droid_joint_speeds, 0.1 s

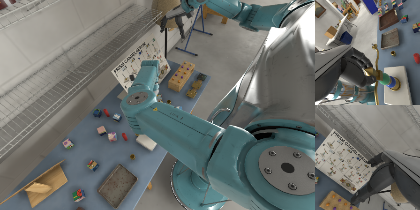R joints 36 52 -24 116 45 -87 34, 479 -316 417, 0 0 -100, 100 0 0, 96, tips 15 -12 123, 21 106 124, 4 106 125. L joints 69 -5 -100 57 80 -108 -172, 388 55 230, 0 1 -100, 52 -85 -1, 21, tips 14 -27 124, 24 -63 125, 7 -63 125. Torso joints 499. Base. Camera 145 347 875, 31 -46 -83, -85 -52 -3

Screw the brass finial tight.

[0.00, 0.00, 0.00, 0.00, 0.00, 0.00, 0.00, 0.00, 0.000, 0.000, 0.000, 0.000, 0.000, 0.000, 0.000, 0.000, 0.000, -0.01, 0.01, 0.04, -0.04, 0.02, 0.01, 0.08, 0.93, 0.004, 0.010, -0.001, 0.000, 0.000, 0.000, 0.000, 0.000, 0.000, 0.000, 0.000, 0.000, 0.00]
